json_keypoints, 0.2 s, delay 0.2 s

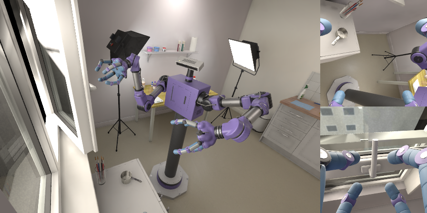R 740 -109 737, 96 23 -19, -29 67 -68, 70, tips 0 -45 179, 45 0 179, 0 45 179, -45 0 179. L 558 397 534, 28 -78 -56, 36 -45 81, 181, tips 0 101 179, 101 0 179, 0 -100 179, -100 0 179. Camera 1110 734 1065, -63 -60 -50, -73 68 11
{"right": {"points": [625.7, -136.5, 760.2, 753.6, -139.6, 767.9, 727.1, -79.3, 706.7], "thumb": [0.0, -44.8, 178.8], "index": [45.2, 0.2, 178.6], "middle": [-0.2, 44.7, 178.8], "ring": [-44.6, 0.0, 178.7]}, "left": {"points": [525.0, 490.7, 601.2, 594.5, 351.2, 616.1, 521.9, 442.5, 452.2], "thumb": [0.0, 100.5, 179.2], "index": [100.6, 0.0, 179.1], "middle": [0.0, -100.3, 179.1], "ring": [-100.3, 0.0, 179.1]}}

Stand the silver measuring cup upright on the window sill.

{"right": {"points": [625.6, -136.6, 760.2, 753.5, -139.6, 768.0, 727.0, -79.3, 706.7], "thumb": [0.0, -44.9, 178.7], "index": [45.0, 0.2, 178.5], "middle": [-0.2, 44.1, 178.8], "ring": [-45.6, 0.1, 179.3]}, "left": {"points": [547.4, 466.3, 528.4, 641.1, 348.1, 570.8, 543.6, 380.2, 397.6], "thumb": [0.0, 100.4, 179.3], "index": [100.9, 0.0, 179.0], "middle": [0.0, -100.6, 179.0], "ring": [-100.6, 0.0, 179.0]}}
